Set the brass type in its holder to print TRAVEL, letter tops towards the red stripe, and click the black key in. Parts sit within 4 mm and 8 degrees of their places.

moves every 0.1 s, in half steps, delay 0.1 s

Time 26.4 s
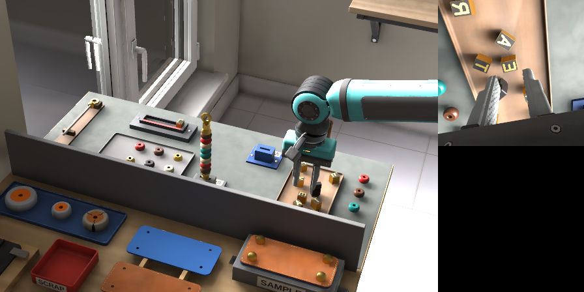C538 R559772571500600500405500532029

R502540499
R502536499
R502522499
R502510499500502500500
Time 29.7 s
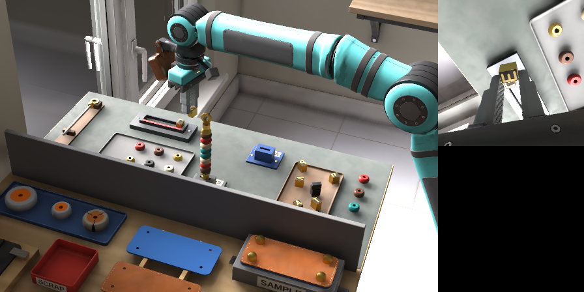C538 R487761631500600500449500414019

R437542551501462502500
R467534527501478502500
R486530513
R497528503
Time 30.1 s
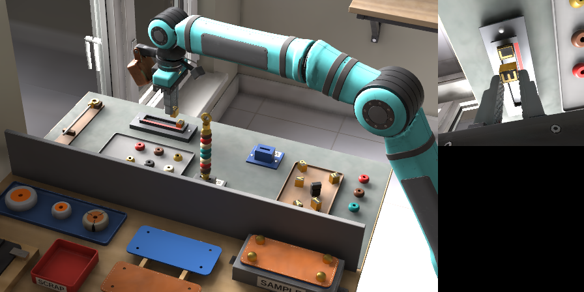C538 R479768637500600500465500406019

R500524500
hold
hold
hold
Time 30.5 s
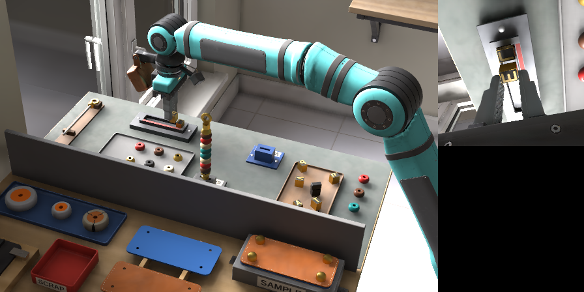C538 R479772638500600500465500406019

hold
R502498499
R501502497
R503506497
R503510497
R504512499
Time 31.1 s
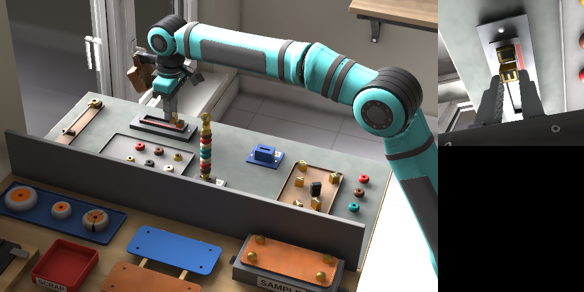C538 R479773637500600500465500406019

R504512499
R504512499
R503512497
R504510499
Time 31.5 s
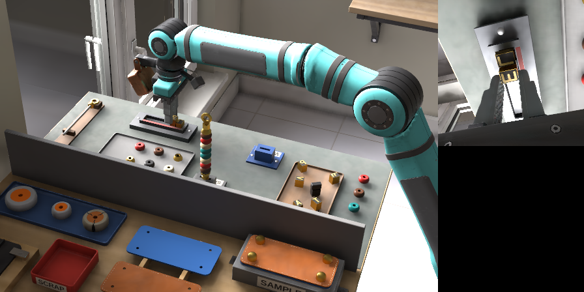C538 R479775637500600500465500406019

R504506499
R506502498
hold
hold
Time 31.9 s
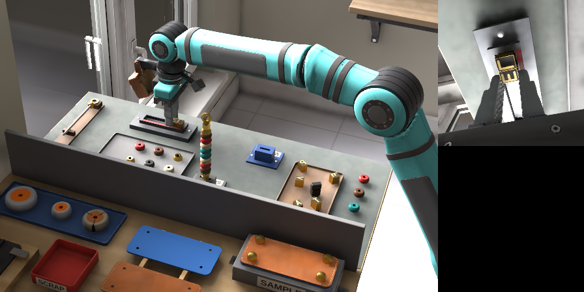C538 R479776637500600500465500406019

hold
R502496499
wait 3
R502498499500500500513
hold
hold
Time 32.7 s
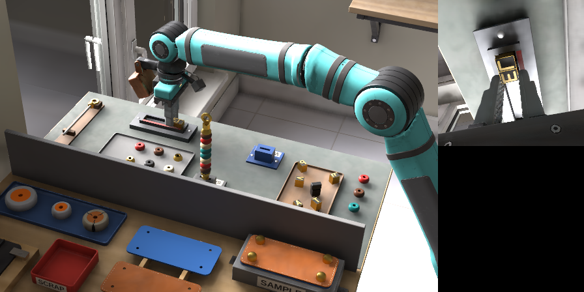C538 R480776637500600500465500406033

hold
R501492497
R501480497
R507466495500498500500
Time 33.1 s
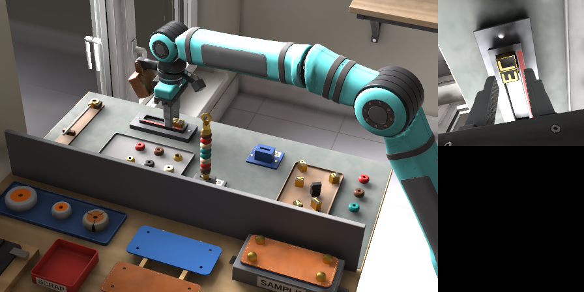C538 R480776637500600500465500406032

R521448492500490500500
R542436486500478500500
R577430477500458500500
R608432465500442500500
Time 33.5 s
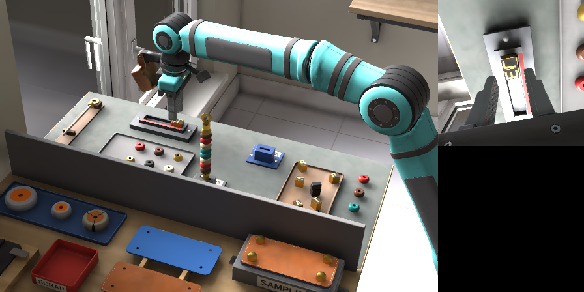C538 R485767636500600500475500403032

R634440452500430500500
R648452442500424500500
R652468433500420500500
R651480426500420500500
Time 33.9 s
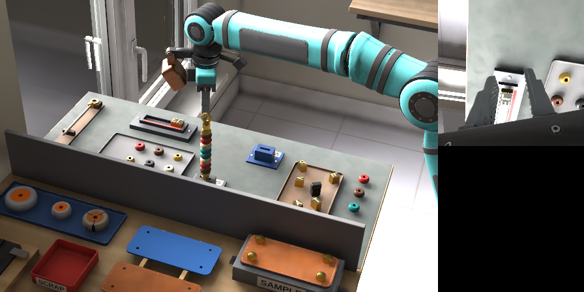C538 R507759627499600500515500401032

R648488417500418500500
R643494408500420500500
R637500397501420498500
R630508388501420498500
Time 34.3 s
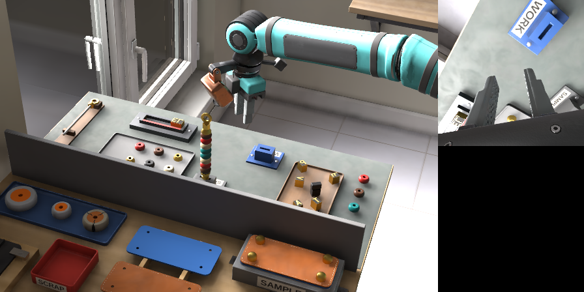C538 R530758613499600500557500418032

R620516381501418498500
R613528378500420500500
R603542378499422499500
R589552388499428498500
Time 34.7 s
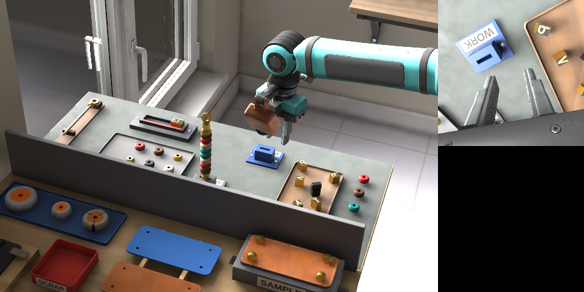C538 R549762594499600501587501450032

R569554412499442498500
R546548440498460501500
R527536467498478501500
R512522484
